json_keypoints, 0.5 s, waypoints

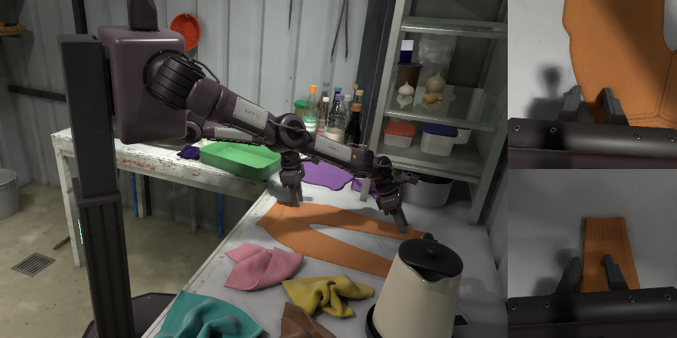R 738 -382 17, 33 -41 -85, -77 -64 1, 33. L 518 -114 16, 17 -22 -96, -77 -64 1, 31. Camera -191 -1083 676, 44 80 -42, 89 -46 5
{"right": {"points": [698.4, -333.3, 119.6, 757.9, -365.2, 16.9, 717.2, -398.8, 17.3]}, "left": {"points": [497.6, -87.7, 131.5, 498.1, -130.1, 16.3, 537.6, -97.5, 15.9]}}

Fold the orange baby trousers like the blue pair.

{"right": {"points": [697.3, -333.5, 117.3, 754.0, -366.8, 14.3, 719.1, -396.0, 14.6]}, "left": {"points": [497.3, -87.6, 128.6, 500.2, -127.6, 13.3, 535.3, -98.7, 13.1]}}
